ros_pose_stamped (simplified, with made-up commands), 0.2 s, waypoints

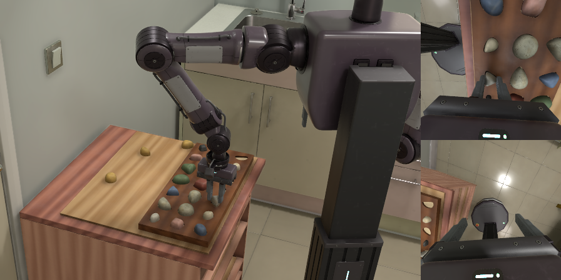R 373 -44 983, 0 0 -100, 0 -100 0, 110. L 131 338 856, 0 -1 -100, 46 89 -1, 25. Base. Camera -1308 551 1915, 85 -11 -51, -10 -99 5
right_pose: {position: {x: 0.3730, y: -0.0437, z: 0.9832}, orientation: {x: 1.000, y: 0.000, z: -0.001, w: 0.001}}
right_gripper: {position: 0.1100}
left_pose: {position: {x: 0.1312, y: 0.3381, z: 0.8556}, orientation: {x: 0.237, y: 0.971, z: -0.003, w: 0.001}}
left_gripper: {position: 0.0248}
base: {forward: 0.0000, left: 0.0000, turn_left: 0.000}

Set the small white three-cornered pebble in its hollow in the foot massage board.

right_pose: {position: {x: 0.3724, y: -0.0441, z: 0.9835}, orientation: {x: 1.000, y: 0.000, z: -0.001, w: 0.000}}
left_pose: {position: {x: 0.1308, y: 0.3376, z: 0.8483}, orientation: {x: 0.231, y: 0.973, z: -0.003, w: 0.001}}
left_gripper: {position: 0.0318}
base: {forward: -0.0010, left: -0.0003, turn_left: 0.000}
